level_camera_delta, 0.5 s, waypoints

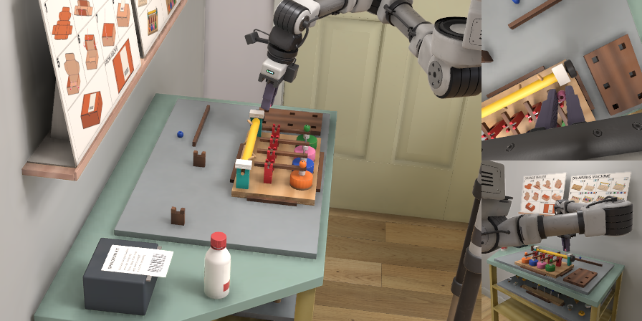R 100 827 1708, -17 98 8, 37 -1 93, 14. Base. Camera 953, 2 50 87, 100 -4 0

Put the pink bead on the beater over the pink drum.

R580502411500475499496
